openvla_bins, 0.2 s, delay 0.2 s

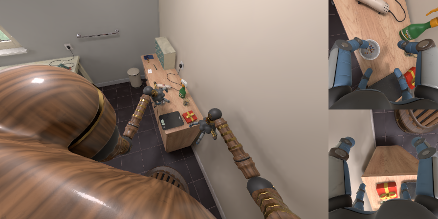R 326 192 937, 0 57 82, -85 -43 30, 195, tips 0 -110 179, 109 0 179, 0 109 179, -109 0 179. L -11 -121 1093, 38 6 92, 54 -83 -17, 115, tips 0 67 179, 67 0 179, 0 -67 178, -67 0 179. Camera 968, 0 -57 -82

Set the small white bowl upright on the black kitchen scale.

128 128 128 128 128 128 255 128 128 128 128 128 128 128 128 128 128 128 128 125 125 138 107 114 143 150 128 128 128 128 128 128 128 128 128 128 128 128
